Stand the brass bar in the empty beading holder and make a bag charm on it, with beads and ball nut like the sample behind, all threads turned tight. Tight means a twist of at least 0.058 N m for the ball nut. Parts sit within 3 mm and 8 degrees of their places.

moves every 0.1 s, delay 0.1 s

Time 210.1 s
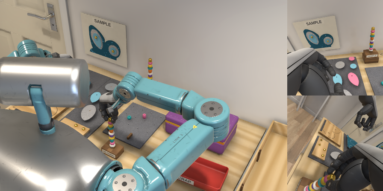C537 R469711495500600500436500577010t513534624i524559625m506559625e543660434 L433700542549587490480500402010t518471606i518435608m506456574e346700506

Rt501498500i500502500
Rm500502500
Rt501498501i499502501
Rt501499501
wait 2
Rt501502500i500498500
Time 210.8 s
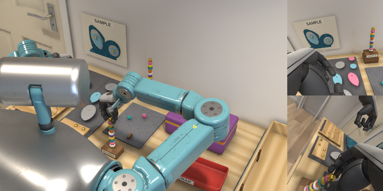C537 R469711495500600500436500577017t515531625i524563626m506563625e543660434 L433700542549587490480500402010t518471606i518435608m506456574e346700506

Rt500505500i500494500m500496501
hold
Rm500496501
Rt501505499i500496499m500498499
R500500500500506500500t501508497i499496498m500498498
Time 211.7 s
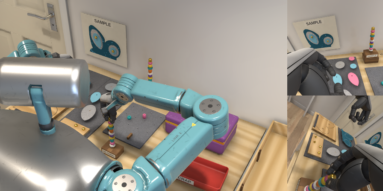C537 R469712495500600500452500588007t514536624i524557626m506559625e542657434 L433700542549587490480500402010t518471606i518435608m506456574e346700506

R499500500500539500500t502506498i499497499m500498499e479486515
R499500500500540500500t502505498i500499499
R500500500500539500500t501504499m500497499
R500500500500534501500i500501500e474490515
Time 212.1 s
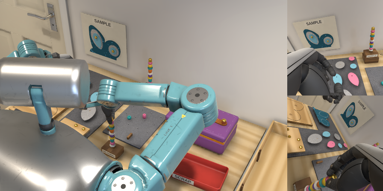C537 R469711495501600500505500600006t514536624i523555625m506561626e534652440 L433700542549587490480500402010t518471606i518435608m506456574e346700507

R499500500500526500500t502506499i500499500m500494498
R499499500500516500500t502508498
R500500500t502506498
Rt500502499m500498499
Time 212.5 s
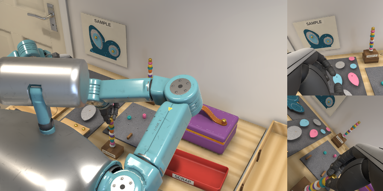C537 R468711495500600500543500590006t515537624i524555625m507560626e525649446 L433700542549587490480500402010t518471606i518435608m506456574e346700506

Rt499499500i500501500m500501500
Rt499498500i500502500m500502500
Rt499498500i500503500m500502500
Rt500497500i500504500m500502500
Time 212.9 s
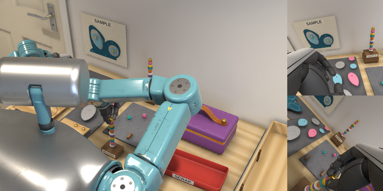C537 R468711495500600500544500590008t515535624i524556625m507562626e525649446 L433700542549587490480500402010t518471606i518435608m506456574e346700506

Rt500496500i500505500m500504500
Rt500496500i500505500m500502500
Rm500500499
hold
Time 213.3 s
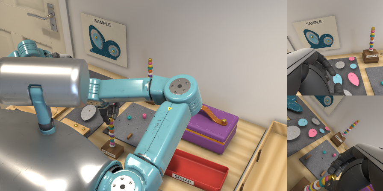C537 R468711495500600500544500590016t515532624i524561625m507565626e525649446 L433700542549587490480500402010t518471606i518435608m506456574e346700506

Ri500501501
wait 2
Rt501504500i500496500m500497500
Rt501505500i500494499m500495500
hold
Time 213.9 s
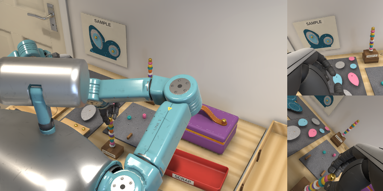C537 R468711495500600500544500590017t515531624i524562626m507564625e525649446 L433700542549587490480500402010t518471606i518435608m506456574e346700506

Rt500502500i500499500m500498500
Rt501508497i499496498m499497498
Rt501514495i498493497m499495497
R500500500500502500500t501511496i499493498m499496498
R500500500500510500500t501512496i499493498m500495498
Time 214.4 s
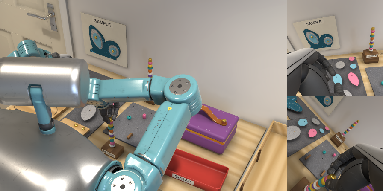C537 R468711495500600500544500590007t515536624i524558625m506559624e525649446 L433700542549587490480500402010t518471606i518435608m506456574e346700506

R500500500500519500500t502516494i498491497m500493497
R499500501500528500500t502519493i498490496m500492496
R499500501500535500500e473507515
R499500500500538500500t503519492i498490496m499490496
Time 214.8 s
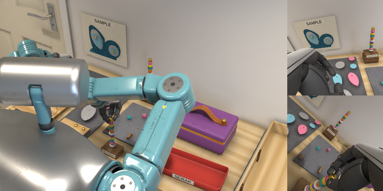C537 R469711495500600500565500576005t514537623i524557625m506559624e519649449 L433700542549587490480500402010t518471606i518435608m506456574e346700506

R500500500500539499500t505519492
R500500500500539499500t505515495i498493498m500492497
R499500500500536500500t505513496
R499500501500529500500t505512496m500493497
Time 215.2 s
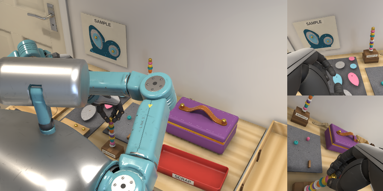C537 R468711495500600500596500528004t513538623i524556624m506559624e507653455 L433700542549587490480500402010t518471606i518435608m506456574e346700506

R500500500500521500500t505511496i498494498m499494497e487501503
R500500500500511500500t505509497i499496498m499495498
Rt503506498i499497499m500497499
Rt501501500i500499500m501499500
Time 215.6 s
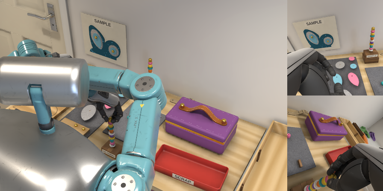C537 R468711495500600500600500496005t513538623i524556625m506559624e501655456 L433700542549587490480500402010t518471606i518435608m506456574e346700506

Rt500499500i500501500m501501500
Rt500499500i500501500m500501500
Rt500499500i500502500m500502500
Rt500498500i500502500m500503500
Rt500497500i500503500m500504500
Rm500502500
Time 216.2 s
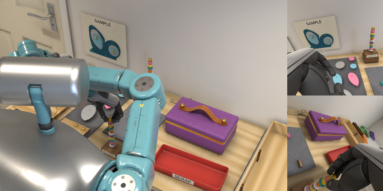C537 R468711495500600500600500496010t513535624i524559625m506562625e501655456 L433700542549587490480500402010t518471606i518435608m506456574e346700506

Rt501498500i500503500
Rt502498500i500503500m500499500
hold
hold
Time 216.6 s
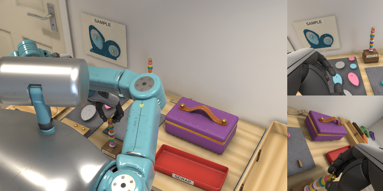C537 R468711495500600500600500496016t514532624i524562625m506563625e501655456 L433700542549587490480500402010t518471606i518435608m506456574e346700506

hold
R500495500t501495500i500505500m500505500
R500489500t501493500i500506500m500506500e500490497
R500482500e499482495
R502478499500498500500e500479493
